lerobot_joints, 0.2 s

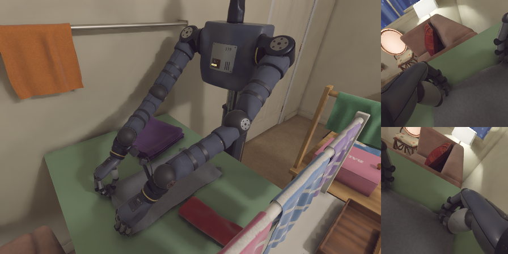R joints 43 5 -42 49 8 -43 51, 708 -72 819, 11 19 -97, 98 -16 8, 0, tips 17 46 120, 21 57 125, 4 57 124, -13 55 122, -27 57 110. L joints 49 1 -29 31 34 -34 2, 732 84 819, 5 -22 -98, -98 15 -9, 0, tips 16 -48 120, 21 -58 124, 4 -58 123, -12 -59 121, -27 -61 109. Torso joints 789. Base. Camera 905 490 1441, -65 -55 -53, -66 75 3
{"right_j1.pos": 42.7, "right_j2.pos": 4.6, "right_j3.pos": -42.4, "right_j4.pos": 48.8, "right_j5.pos": 8.2, "right_j6.pos": -43.3, "right_j7.pos": 50.6, "right_grip.pos": 0, "right_thumb_x.pos": 17.1, "right_thumb_y.pos": 45.9, "right_thumb_z.pos": 120.1, "right_index_x.pos": 21.4, "right_index_y.pos": 57.2, "right_index_z.pos": 124.7, "right_middle_x.pos": 3.9, "right_middle_y.pos": 57.2, "right_middle_z.pos": 124.1, "right_ring_x.pos": -12.7, "right_ring_y.pos": 55.3, "right_ring_z.pos": 121.8, "right_little_x.pos": -27.4, "right_little_y.pos": 57.3, "right_little_z.pos": 109.6, "left_j1.pos": 49.1, "left_j2.pos": 0.9, "left_j3.pos": -29.1, "left_j4.pos": 30.6, "left_j5.pos": 33.6, "left_j6.pos": -34.1, "left_j7.pos": 2.0, "left_grip.pos": 0, "left_thumb_x.pos": 15.8, "left_thumb_y.pos": -47.7, "left_thumb_z.pos": 119.5, "left_index_x.pos": 20.7, "left_index_y.pos": -57.8, "left_index_z.pos": 124.2, "left_middle_x.pos": 4.0, "left_middle_y.pos": -57.6, "left_middle_z.pos": 123.3, "left_ring_x.pos": -12.4, "left_ring_y.pos": -59.1, "left_ring_z.pos": 121.4, "left_little_x.pos": -27.2, "left_little_y.pos": -60.7, "left_little_z.pos": 109.3, "t1.pos": 788.7, "forward.pos": 0.0, "left.pos": 0.0, "turn_left.pos": 0.0}

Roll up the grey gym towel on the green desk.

{"right_j1.pos": 43.0, "right_j2.pos": 4.5, "right_j3.pos": -42.3, "right_j4.pos": 48.1, "right_j5.pos": 8.4, "right_j6.pos": -43.0, "right_j7.pos": 50.3, "right_grip.pos": 0, "right_thumb_x.pos": 18.1, "right_thumb_y.pos": 60.9, "right_thumb_z.pos": 113.1, "right_index_x.pos": 20.5, "right_index_y.pos": 45.0, "right_index_z.pos": 119.6, "right_middle_x.pos": 4.2, "right_middle_y.pos": 52.0, "right_middle_z.pos": 121.8, "right_ring_x.pos": -12.7, "right_ring_y.pos": 54.0, "right_ring_z.pos": 121.8, "right_little_x.pos": -27.4, "right_little_y.pos": 55.3, "right_little_z.pos": 109.6, "left_j1.pos": 49.7, "left_j2.pos": 0.6, "left_j3.pos": -29.0, "left_j4.pos": 29.3, "left_j5.pos": 34.0, "left_j6.pos": -33.7, "left_j7.pos": 1.3, "left_grip.pos": 5, "left_thumb_x.pos": 14.8, "left_thumb_y.pos": -37.7, "left_thumb_z.pos": 124.5, "left_index_x.pos": 21.5, "left_index_y.pos": -57.7, "left_index_z.pos": 125.7, "left_middle_x.pos": 4.0, "left_middle_y.pos": -56.7, "left_middle_z.pos": 125.3, "left_ring_x.pos": -12.4, "left_ring_y.pos": -56.1, "left_ring_z.pos": 121.4, "left_little_x.pos": -27.2, "left_little_y.pos": -58.7, "left_little_z.pos": 109.3, "t1.pos": 788.7, "forward.pos": 0.0, "left.pos": 0.0, "turn_left.pos": 0.0}
